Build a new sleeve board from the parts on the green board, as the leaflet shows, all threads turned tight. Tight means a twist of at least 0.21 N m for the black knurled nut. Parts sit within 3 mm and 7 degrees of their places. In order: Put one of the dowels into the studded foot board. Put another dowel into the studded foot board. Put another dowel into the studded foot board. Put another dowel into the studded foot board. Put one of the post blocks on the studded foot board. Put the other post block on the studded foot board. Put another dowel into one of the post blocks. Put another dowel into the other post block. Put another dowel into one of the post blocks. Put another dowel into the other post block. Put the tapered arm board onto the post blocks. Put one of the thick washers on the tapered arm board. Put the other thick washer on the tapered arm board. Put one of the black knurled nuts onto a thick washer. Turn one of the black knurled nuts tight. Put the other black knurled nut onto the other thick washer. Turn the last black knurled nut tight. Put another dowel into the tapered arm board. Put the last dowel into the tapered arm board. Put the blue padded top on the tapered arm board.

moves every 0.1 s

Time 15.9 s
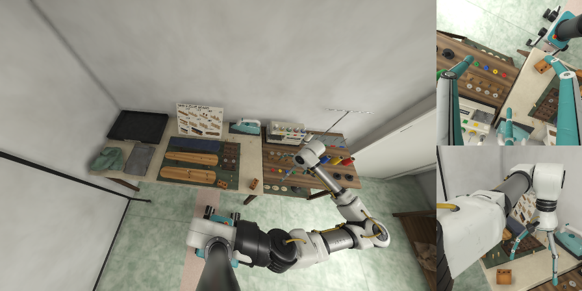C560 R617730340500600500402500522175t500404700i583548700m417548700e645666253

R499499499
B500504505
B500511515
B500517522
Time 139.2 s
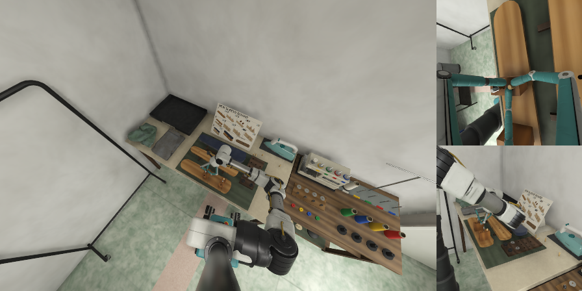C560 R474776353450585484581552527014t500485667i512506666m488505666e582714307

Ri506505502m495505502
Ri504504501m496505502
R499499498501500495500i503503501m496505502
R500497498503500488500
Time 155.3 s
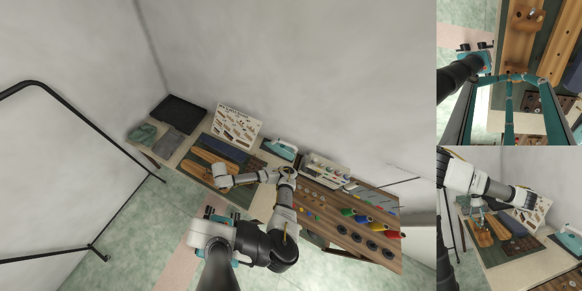C560 R505760326504600503576495565004t500492699i507505699m493504699e593693316

hold
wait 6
R499500499
hold
hold
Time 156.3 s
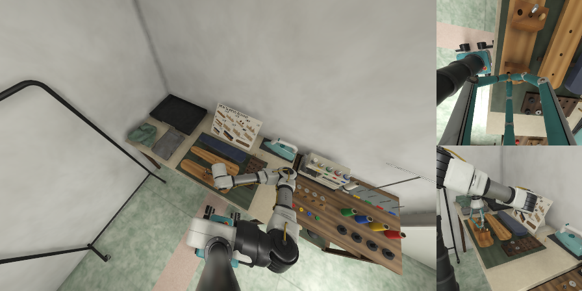C560 R505762326504600503576495565004t500492699i507505699m493504699e592695316

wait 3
R500503499500500501500
R500508499500500502500
R501510498
R500510499
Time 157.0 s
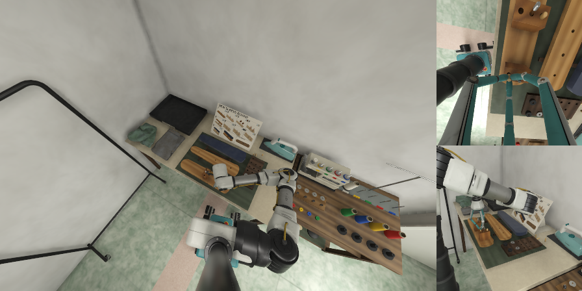C560 R505764326502600503576496565004t500492699i507505699m493504699e594696314

R499509499
R498508499
R499506499t500511496i482490491m518490491
R499503499
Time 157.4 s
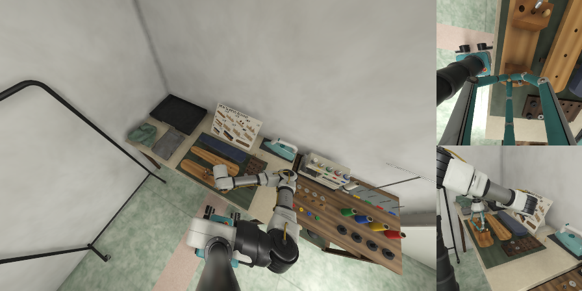C560 R505766326502600503576496565004t500492699i507505699m493504699e594697314

hold
hold
R499499499500493500500
R499497499500485500500
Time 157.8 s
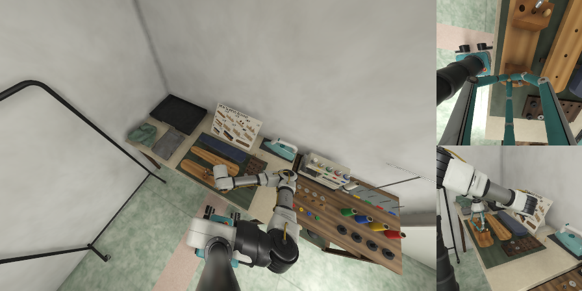C560 R505767326502600504575496566004t500491699i507504699m493504699e594697314

R500496499500472500500e506484505
R499497499500462500500e507479507
R499497500500456500500
R499499499500455500500
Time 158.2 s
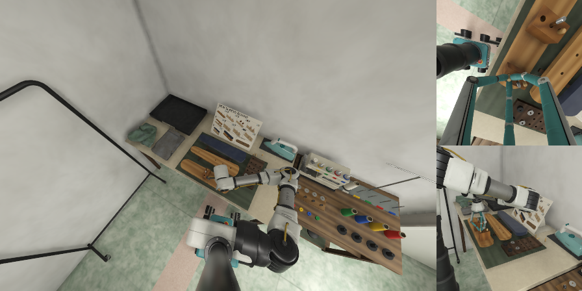C560 R505766326501600504544496589004t500491699i507504699m493504699e595692316

R499499499500463500500
R500499499500472500500
R499502499500484500500i483490492m518491492
R499504499
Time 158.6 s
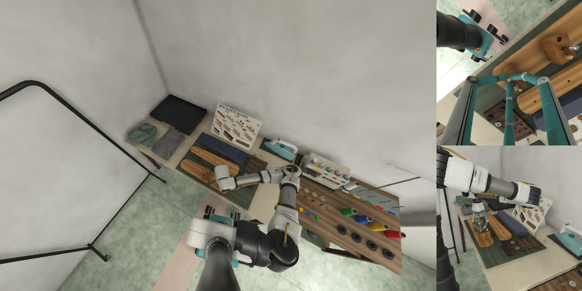C560 R505766326499600504509496599004t500491699i507504699m493504699e597688317

hold
hold
R499500500
hold
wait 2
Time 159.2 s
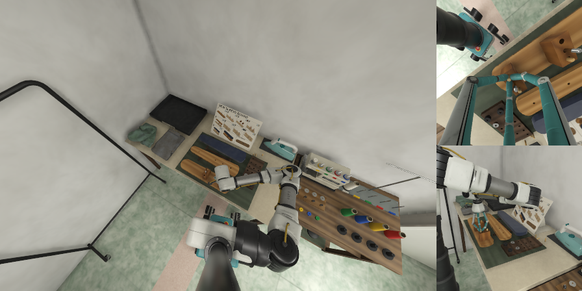C560 R505767326499600504508496600004t500491699i508504699m493504699e596688317

R499502499
R499504499m517490492
R499506499
R499505499
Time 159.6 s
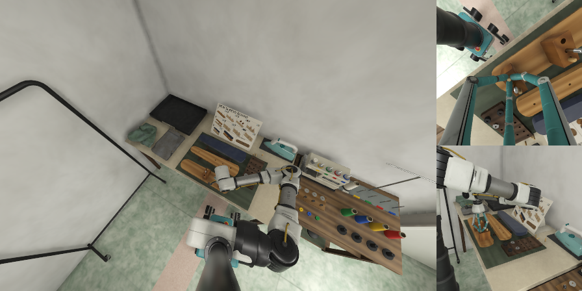C560 R505769326499600504508496600004t500491699i508504699m493504699e596689316

R499504499
hold
hold
R499500499t500509497i486493494m513492494
Rt500503499i495498498m504497498
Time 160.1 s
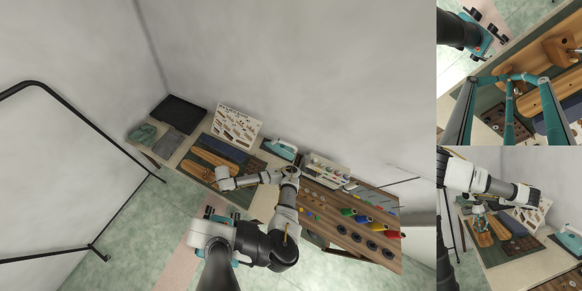C560 R505769326499600504508496600004t500491699i508504699m493504699e596689316

Rt500499500i501500500m499500500
Rt500498500i501500500m499500500
Rt500498500i501500500m499501500
R499497499t500497500i502501500m498501500
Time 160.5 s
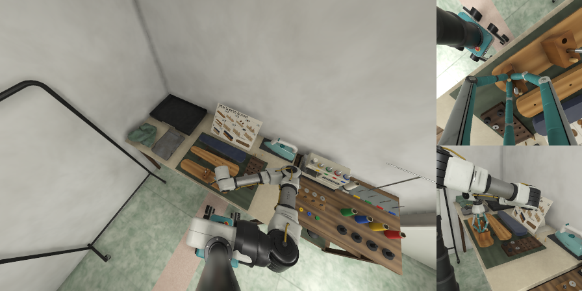C560 R505769326499600504508496600008t500490699i510505699m491505699e596689316

R499487499t500493500i505503500m495503500
R500475501500499500500t500492500i506503500m493504500
R508465509500497499500t500495500m495503500e511475504
R518462519500495499500e519467501
